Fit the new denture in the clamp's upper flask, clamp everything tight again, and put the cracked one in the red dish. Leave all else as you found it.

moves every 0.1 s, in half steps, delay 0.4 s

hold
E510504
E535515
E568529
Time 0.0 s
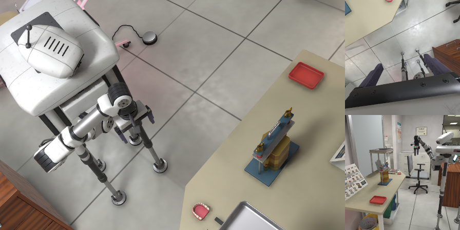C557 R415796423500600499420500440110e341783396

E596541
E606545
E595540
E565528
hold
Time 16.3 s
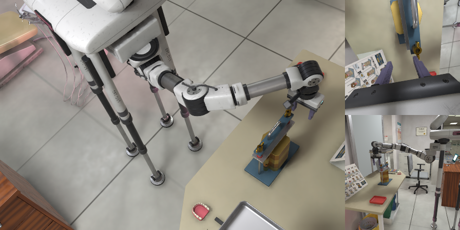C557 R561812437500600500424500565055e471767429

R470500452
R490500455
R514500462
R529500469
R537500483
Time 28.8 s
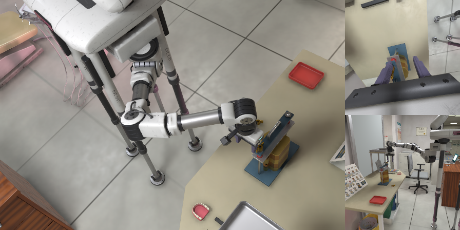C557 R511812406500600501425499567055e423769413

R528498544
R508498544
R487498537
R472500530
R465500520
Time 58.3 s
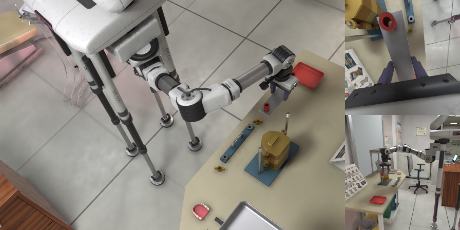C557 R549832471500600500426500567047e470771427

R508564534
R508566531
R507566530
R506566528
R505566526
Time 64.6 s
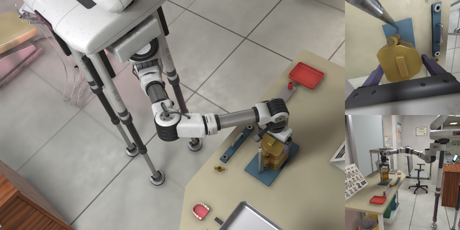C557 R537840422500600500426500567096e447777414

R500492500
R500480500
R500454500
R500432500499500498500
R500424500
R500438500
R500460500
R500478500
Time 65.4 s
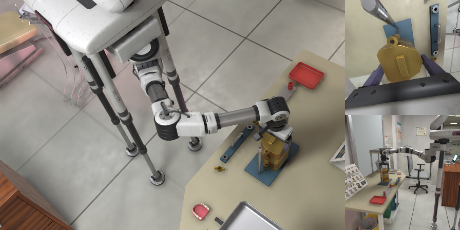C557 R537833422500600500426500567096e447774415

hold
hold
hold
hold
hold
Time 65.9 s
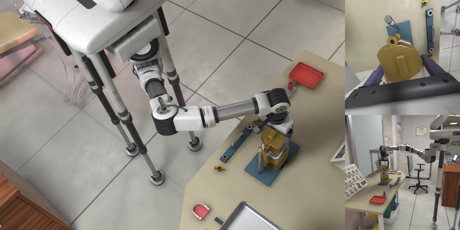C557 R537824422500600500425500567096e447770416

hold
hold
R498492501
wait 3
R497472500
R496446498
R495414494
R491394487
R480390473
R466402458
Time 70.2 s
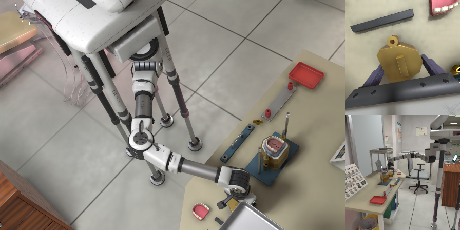C557 R501869374500600500426500567103e418797408

R500472500
R500440500
R501412502500500500472
R502394503
R512392513
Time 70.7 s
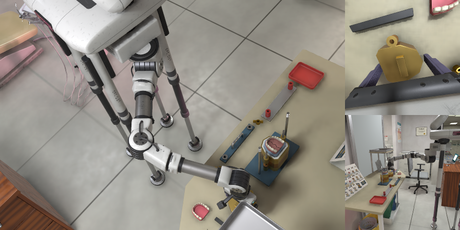C557 R501868374500600500426500567110e418796408

R526396533
R542412554
R555432571
R562452581
R567464588
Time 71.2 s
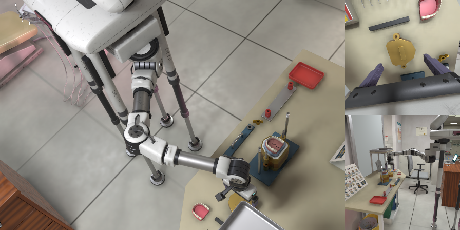C557 R503844376500600500426500567094e419782409

R567474592
R569480594
R567484592
R568488589
R558492576
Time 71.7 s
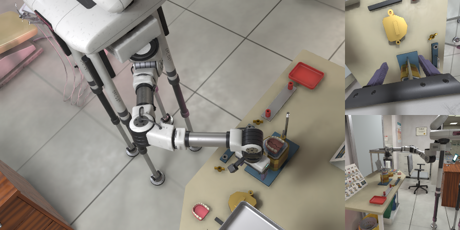C557 R517829396500600500426500567082e430775411

R543496558
R526498535
R514498519
hold
R502500503
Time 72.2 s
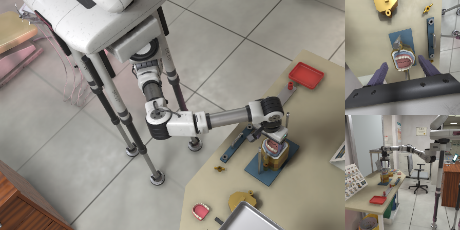C557 R534826418500600500426500567082e444772415

hold
hold
hold
hold
R499502498
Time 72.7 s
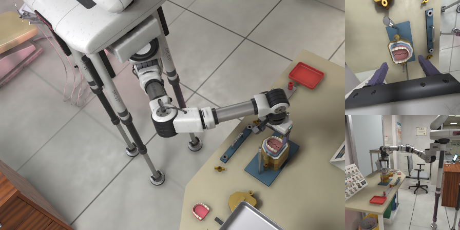C557 R536825422500600500426500567082e446772415

R499508498
R502534499
R502560499
R502568499
R500562500
R498544501
R498526501
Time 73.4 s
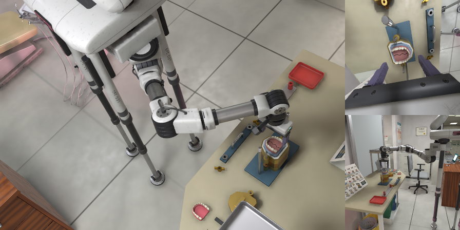C557 R536830422500600500426500567082e446775414

R500510500
R500504500
hold
R500500500500502500466
hold
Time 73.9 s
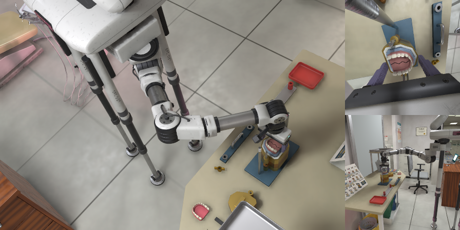C557 R536842422500600500426500567082e446780413

hold
hold
hold
hold
hold
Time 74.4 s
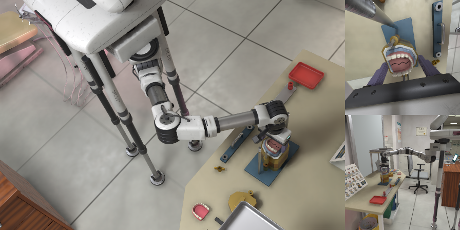C557 R536842422500600500426500567068e446780413

hold
R500496500
R500490500
R500476500
R500466500
R502472499
R502484499
R500494500
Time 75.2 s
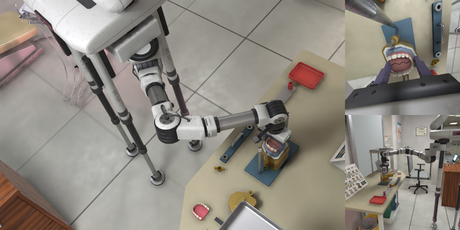C557 R536841422500600500426500567060e446779414

hold
hold
hold
hold
hold
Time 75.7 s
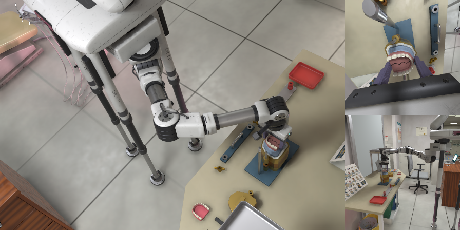C557 R536836422500600500426500567060e446777414

R498480501
R492460503
R474446509
R451446514
R423466517
R403492517
R394520511
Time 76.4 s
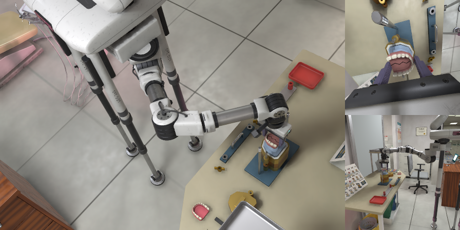C557 R534829423500600500426500567060e444773414

R392538502503500500500
R397552491
R401560480
R409566470
R414570464500498500500
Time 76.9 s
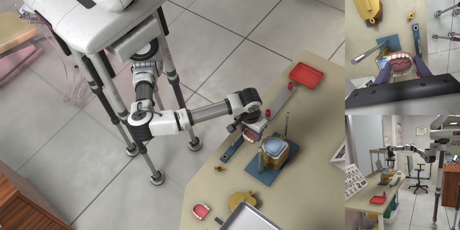C557 R510829425500600499426501567060e420771412

R421570454
R428572446
R438574436
R446574430
R459574424
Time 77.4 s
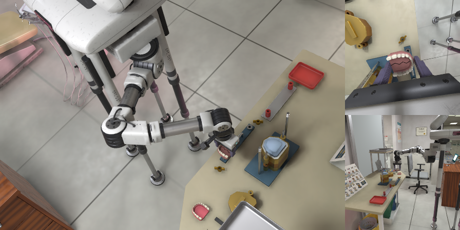C557 R487846417501600500425501567060e396780413

R469572424
R481564440
R491554464
R499536486
R499522496
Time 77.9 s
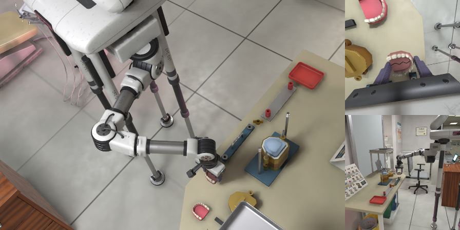C557 R474865398500600500426500567060e386791416

R500510500
R500504500
hold
hold
R500502500500500500521
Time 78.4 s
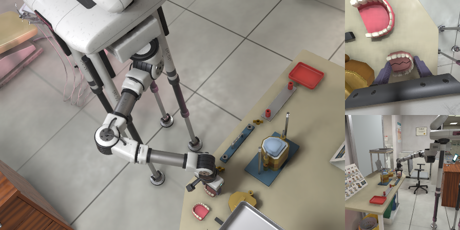C557 R473874393500600500426500567060e387795415

hold
hold
hold
hold
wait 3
R501498502
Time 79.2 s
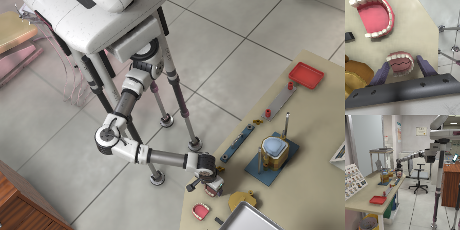C557 R473874393500600500426500567081e387795415

R500494500
R500478500e494498499
R499456498e491482504
R488446484500502500500e489478505
R472452458500504500500e480476510
R456468436500504500500e478482511
R442484421500504500500e478492511
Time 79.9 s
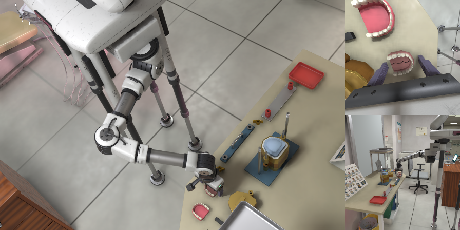C557 R473871394500600500426500567081e387794415

R444492424500504500500e482504509
R457498442500504500500e491502504
R473502463500504500500e492504503
R486502481
R494502492498502501500
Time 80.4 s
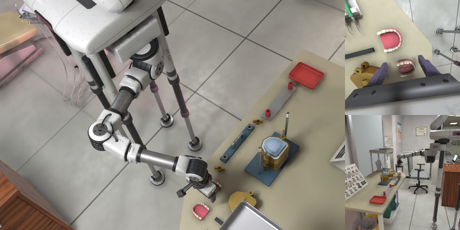C557 R463862379500600500428500569081e381790418

hold
hold
R500500500
hold
hold
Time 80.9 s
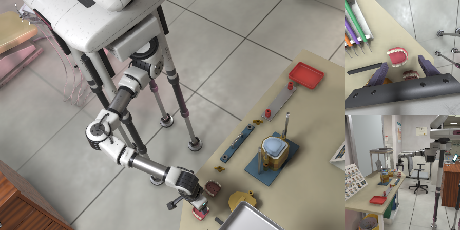C557 R458862372500600500430500571081e381791418

hold
R508514494500496500500
R515530489500490500500
R511546492
R504552495500496500500
R502542499
R500526500
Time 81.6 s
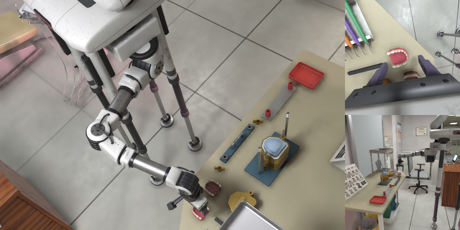C557 R459864372500600500428500570081e382793417

R500512500500500500500
hold
hold
R500500500500500500466
hold
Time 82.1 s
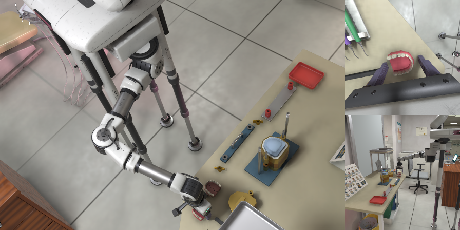C557 R460874371500600500426500567081e384797416

hold
hold
hold
hold
hold
hold
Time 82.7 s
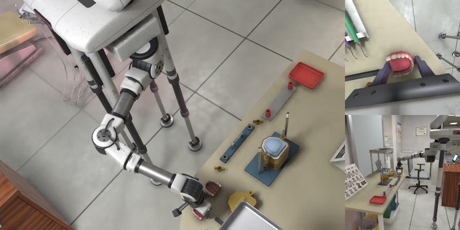C557 R460874371500600500426500567061e384797416

R500496500
R501490502
R506476515
R515460531
R530444555
R542438574
R550438582
R554440584
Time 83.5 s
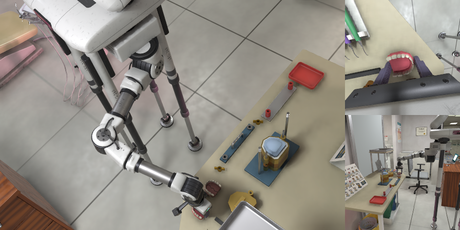C557 R461871373500600500426500567060e383795417

R557440582
R560440582
R564442580
R567444578
R570446575
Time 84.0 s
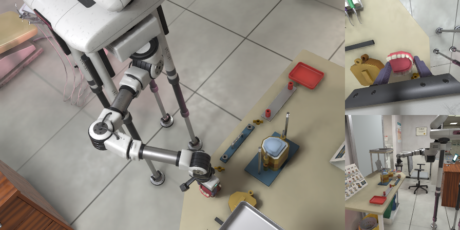C557 R473855392500600499426500567060e387785416

R575446572
R580448568
R585452562
R592458554
R599462544
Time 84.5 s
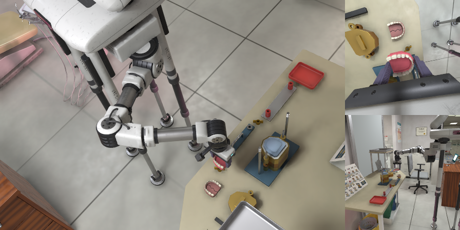C557 R490840413500600500426500567060e401776413

R607472528
R609486510
R604510486
R589530469
R560540466
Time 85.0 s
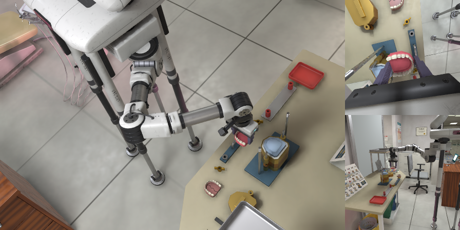C557 R513828427500600500426500567060e427770412

R533538474
R513526483
R502516493
hold
hold
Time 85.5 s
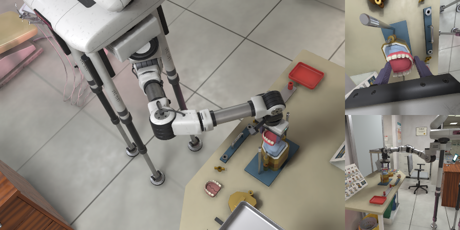C557 R535833423500600501426499567060e446775414

hold
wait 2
R502504499
R502510499
R502522499
R502530499
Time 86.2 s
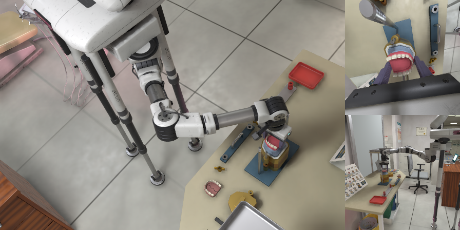C557 R536836422500600500426500567060e446776414

R502528499
R500520500
R500512500
R500504500
hold
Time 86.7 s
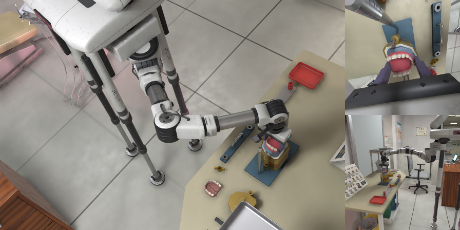C557 R537841422500600500426500567060e446779413

hold
R500504500500500500521
hold
hold
hold
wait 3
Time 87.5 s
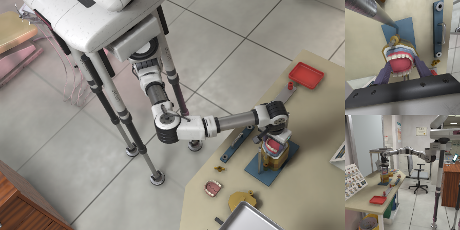C557 R537842422500600500426500567060e446779413

R500498500
R500496500
R500494500
R500478500
R499452498
R489440485500500500529
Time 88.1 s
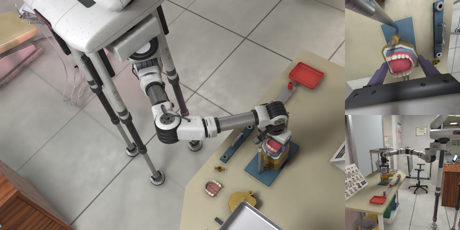C557 R537843422500600500426500567081e446779413

R474444465
R456458440
R442472421
R432486411
R429498406
